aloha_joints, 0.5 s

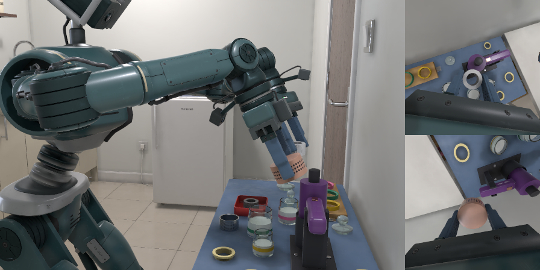R joints 96 56 -85 101 -106 82 -130, 555 -286 229, 45 -5 -89, 9 100 -1, 56. L joints 85 6 -71 77 -118 81 35, 576 -74 221, 44 -27 -86, -53 -85 -1, 40. Torso joints 345. Base. Camera 544 -1045 435, -18 96 -20, 98 18 0
[1.478, 0.107, -1.242, 1.343, -2.061, 1.417, 0.609, 0.37, 1.681, 0.970, -1.483, 1.758, -1.847, 1.438, -2.266, 0.51, 0.345, 0.000, 0.000, 0.000]

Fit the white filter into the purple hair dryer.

[1.472, 0.041, -1.262, 1.252, -2.085, 1.375, 0.596, 0.35, 1.681, 0.971, -1.483, 1.758, -1.846, 1.437, -2.267, 0.43, 0.345, 0.000, 0.000, 0.000]
